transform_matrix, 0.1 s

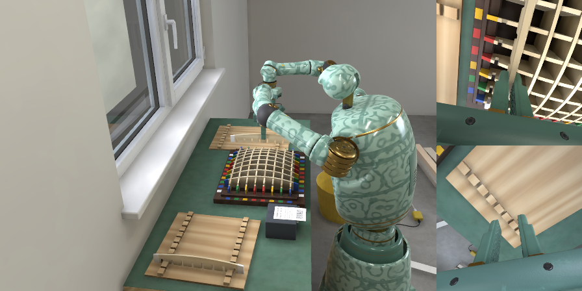R 589 -347 181, 0 0 -100, 98 -18 0, 25. L 534 -109 145, 0 1 -100, -27 96 1, 5. Base. Camera -97 1543 1001, 42 -79 -45, -90 -44 -6
right matrix: 0.184 0.983 -0.003 0.589 0.983 -0.184 0.003 -0.347 0.003 -0.004 -1.000 0.181; gripper: 0.025
left matrix: -0.963 -0.268 -0.004 0.534 -0.268 0.963 0.011 -0.109 0.001 0.012 -1.000 0.145; gripper: 0.005
base: 0.000 0.000 0.000

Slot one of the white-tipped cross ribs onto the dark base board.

right matrix: 0.184 0.983 -0.005 0.589 0.983 -0.183 0.005 -0.347 0.003 -0.006 -1.000 0.181
left matrix: -0.963 -0.268 0.004 0.536 -0.268 0.963 0.004 -0.131 -0.005 0.002 -1.000 0.123; gripper: 0.000
